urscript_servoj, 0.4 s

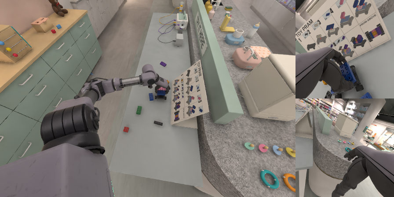R joints -33 81 136 31 -29 52, 411 -302 191, 11 24 -96, 94 30 18, 96, tips 15 -12 123, 26 105 124, 5 106 125, -16 106 122, -40 102 103. L joints -4 56 104 62 -58 -10, 466 483 97, -2 1 -100, -94 35 2, 58, tips 15 -11 124, 24 -84 125, 5 -84 125, -12 -42 56, -28 -40 51. Torso joints 520. Base. Head 68 57. Camera 186 65 770, 20 50 -84, 93 -37 0
servoj([-0.5773, 1.4175, 2.3776, 0.5482, -0.5138, 0.9137]) # right
rq_move(0) # right
set_thumb([0.015, -0.012, 0.123]) # right
set_index([0.026, 0.105, 0.124]) # right
set_middle([0.005, 0.106, 0.125]) # right
set_ring([-0.016, 0.106, 0.122]) # right
set_little([-0.040, 0.102, 0.103]) # right
servoj([-0.0762, 0.9783, 1.8182, 1.0744, -1.0172, -0.1785]) # left
rq_move(102) # left
set_thumb([0.015, -0.011, 0.124]) # left
set_index([0.024, -0.084, 0.125]) # left
set_middle([0.005, -0.084, 0.125]) # left
set_ring([-0.012, -0.042, 0.056]) # left
set_little([-0.028, -0.040, 0.051]) # left
set_torso([0.520])
set_base([0.000, 0.000, 0.0000])
set_head([1.1902, 0.9984])

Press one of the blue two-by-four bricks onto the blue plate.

servoj([-0.5789, 1.4204, 2.3768, 0.5464, -0.5110, 0.9174]) # right
servoj([0.0161, 0.9299, 1.7180, 1.1551, -1.0870, -0.3853]) # left
rq_move(141) # left
set_thumb([0.018, -0.044, 0.117]) # left
set_index([0.023, -0.066, 0.123]) # left
set_middle([0.005, -0.066, 0.121]) # left
set_little([-0.027, -0.039, 0.052]) # left
set_base([0.000, 0.000, -0.0003])
